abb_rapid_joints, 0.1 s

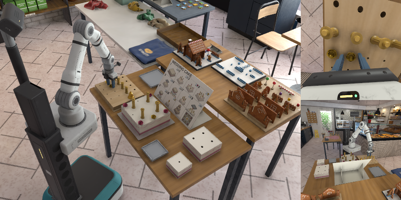R joints -8 31 122 0 27 16, 495 59 49, 0 0 -100, -14 -99 0, 44. Torso joints 495. Base. Camera -712 -1073 1330, 63 41 -66, 55 -84 1
MoveAbsJ [-7.9,30.7,122.5,-0.5,26.5,16.4], vmax, fine, tool0;
g_MoveTo 43.7;
Set_torso [495.2];
Set_base [0.0,0.0,0.0];

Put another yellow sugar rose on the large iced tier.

MoveAbsJ [-7.8,31.2,122.5,-0.5,25.9,16.3], vmax, fine, tool0;
